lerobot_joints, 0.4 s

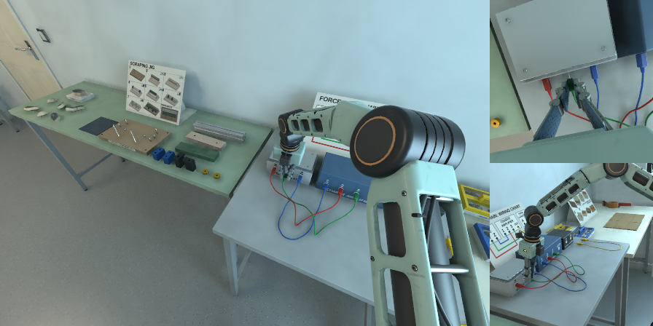R joints -35 52 18 73 -27 49 44, 516 450 918, 20 6 -98, 29 -96 0, 13. Torso joints 380. Base. Camera -18 190 1522, 54 48 -69, 67 -75 0
{"j1.pos": -34.6, "j2.pos": 52.0, "j3.pos": 18.2, "j4.pos": 72.9, "j5.pos": -26.6, "j6.pos": 48.7, "j7.pos": 44.2, "grip.pos": 9, "t1.pos": 380.5, "forward.pos": 0.0, "left.pos": 0.0, "turn_left.pos": 0.0}

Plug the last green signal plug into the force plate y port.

{"j1.pos": -34.4, "j2.pos": 54.6, "j3.pos": 18.3, "j4.pos": 67.8, "j5.pos": -26.3, "j6.pos": 50.9, "j7.pos": 42.3, "grip.pos": 0, "t1.pos": 380.5, "forward.pos": 0.0, "left.pos": 0.0, "turn_left.pos": 0.0}
